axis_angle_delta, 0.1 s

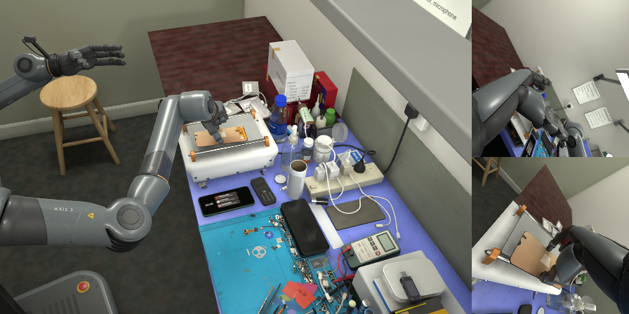R 701 7 149, 32 -13 -94, 44 90 2, 31, tips 15 14 124, 26 77 125, 6 45 63, -13 42 57. L 457 228 351, 50 -85 17, -87 -48 12, 96, tips 17 13 122, 29 -106 124, 6 -107 125, -18 -107 121. Camera 312 -810 955, 34 62 -71, 88 -48 0

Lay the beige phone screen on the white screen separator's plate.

right position: 1.4 3.0 -1.4; rotation: 0.02 -0.09 1.00 5.5; gripper: 1.6; thumb: 0.2 1.7 -0.3; index: -0.2 -1.7 -0.4; middle: 0.0 0.0 0.0; ring: 0.0 0.0 0.0
left position: 0.0 0.0 0.0; rotation: 0.30 -0.61 -0.73 0.1
